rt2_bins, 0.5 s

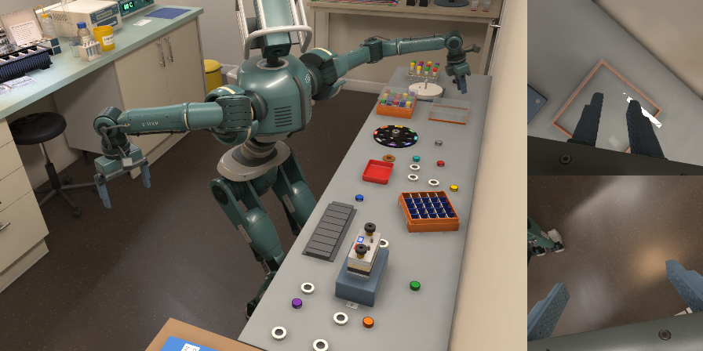R 58 -590 192, 0 0 -100, 0 -100 0, 110. L 336 746 112, 21 23 -95, 75 -66 0, 28. Base. Camera 1077 -1045 915, -61 57 -55, 70 71 -5

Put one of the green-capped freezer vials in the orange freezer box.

0 128 128 128 128 128 128 0 128 128 128 128 128 128 190 118 192 159
